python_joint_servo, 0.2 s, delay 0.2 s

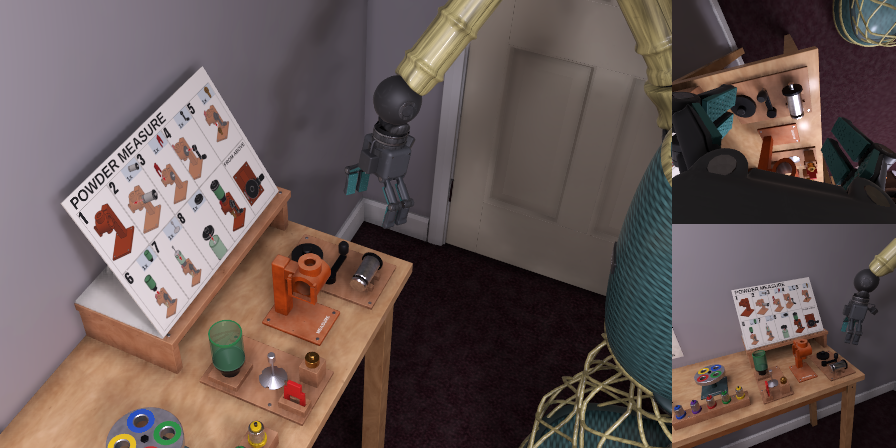R joints 150 12 27 118 -25 -31 -11, 650 -28 147, 11 22 -97, -75 65 6, 112. Torso joints 550. Base. Camera 415 1183 1320, 18 -69 -70, -97 -25 0
arm.servo_j([2.611, 0.211, 0.470, 2.051, -0.436, -0.542, -0.196])
arm.gripper.move(0.112)
torso.move(0.550)
base.move(0.000, 0.000, 0.000)

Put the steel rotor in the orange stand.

arm.servo_j([2.495, 0.344, 0.592, 2.026, -0.573, -0.546, -0.515])
base.move(0.000, 0.000, 0.001)
